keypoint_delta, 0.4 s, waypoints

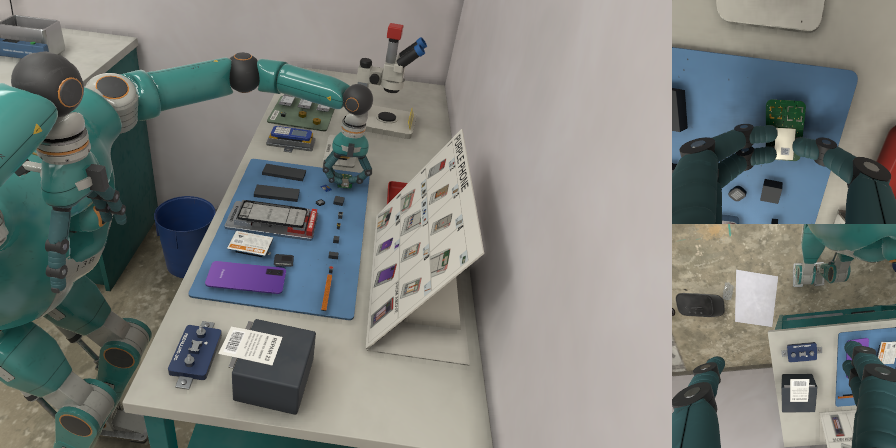R -301 507 579, 0 100 0, 15 0 99, 126, tips 0 -75 146, 12 74 147, -12 74 147. L 92 765 1188, -3 100 1, 100 3 -4, 14, tips 0 17 129, 12 -14 131, -12 -14 131. Base. Camera 782, 5 60 79, 100 -9 0

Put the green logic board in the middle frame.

R500500500 L500498500486499501514500500t500496498i500504498m500503498
